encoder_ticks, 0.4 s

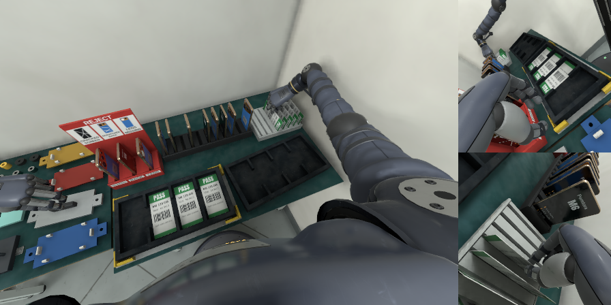R joints 51 34 -24 36 76 -85 -117, 623 -401 80, 26 -5 -96, -6 100 -6, 0, tips 15 40 124, 17 53 126, 7 43 74, -10 40 66, -22 39 60. L joints 59 89 -75 97 136 -77 -102, 367 400 211, 1 -17 -99, 11 98 -17, 28, tips 15 -26 125, 23 -68 125, 6 -68 125, -10 -40 66, -21 -39 60. Torso joints 778. Base. Camera 116 -20 674, 50 -15 -85, -29 -96 0
2630,2438,1774,2462,2915,1084,719,0,15,40,124,17,53,126,7,43,74,-10,40,66,-22,39,60,2725,3065,1191,3152,3594,1174,890,28,15,-26,125,23,-68,125,6,-68,125,-10,-40,66,-21,-39,60,778,0,0,2048

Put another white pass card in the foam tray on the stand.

2623,2449,1778,2505,2917,1070,749,0,16,50,121,19,40,121,7,43,69,-10,40,61,-20,39,56,2725,3065,1191,3152,3594,1174,889,28,15,-26,125,23,-68,125,6,-68,125,-10,-40,66,-21,-39,60,778,0,0,2048
